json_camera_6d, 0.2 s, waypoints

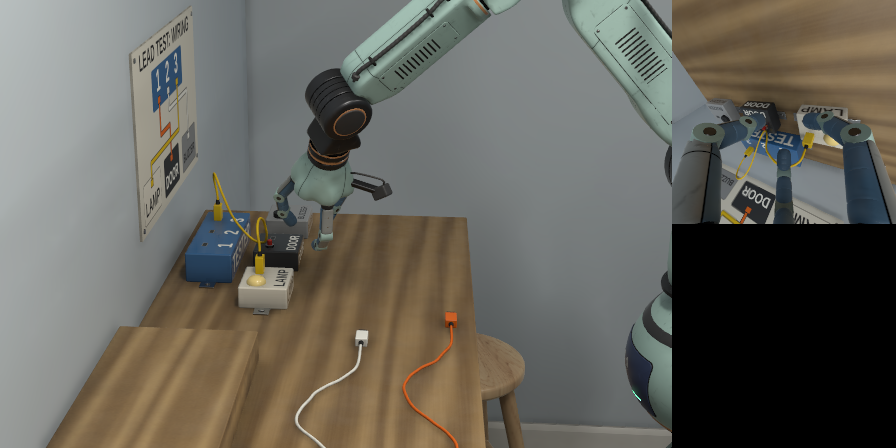R -35 2 1711, -15 66 74, -71 44 -54, 50, tips 0 -33 147, 29 17 147, -29 16 147. Base. Camera 1557, 0 -94 -34
{"arm": {"position": [-0.035, 0.002, 1.711], "rotation": [0.684, 0.610, -0.400, -0.713, 0.443, -0.543], "gripper": 0.050, "thumb": [0.000, -0.033, 0.147], "index": [0.029, 0.017, 0.147], "middle": [-0.029, 0.016, 0.147]}, "base": [0.000, 0.000, 0.000]}

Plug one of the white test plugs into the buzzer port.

{"arm": {"position": [-0.016, 0.033, 1.669], "rotation": [0.802, 0.519, -0.298, -0.591, 0.613, -0.524], "gripper": 0.050, "thumb": [0.000, -0.033, 0.147], "index": [0.029, 0.017, 0.147], "middle": [-0.028, 0.017, 0.147]}, "base": [0.000, 0.000, 0.000]}
